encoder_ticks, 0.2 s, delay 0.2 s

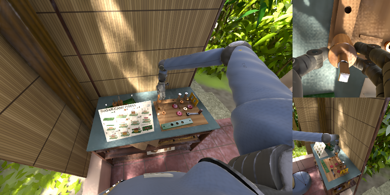R joints 93 40 -117 89 -65 2 -46, 823 -328 129, 0 -1 -100, -100 -7 0, 41, tips 0 -32 176, 15 32 178, -15 31 178. Torso joints 875. Base. Head -13 46. Camera 138 -26 872, 68 -15 -72, -22 -98 0
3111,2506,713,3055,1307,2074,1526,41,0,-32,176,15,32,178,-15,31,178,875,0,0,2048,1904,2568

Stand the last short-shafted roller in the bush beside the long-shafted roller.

3143,2481,715,3073,1287,2094,1502,26,0,-18,172,15,21,175,-15,20,175,874,0,0,2048,1905,2568
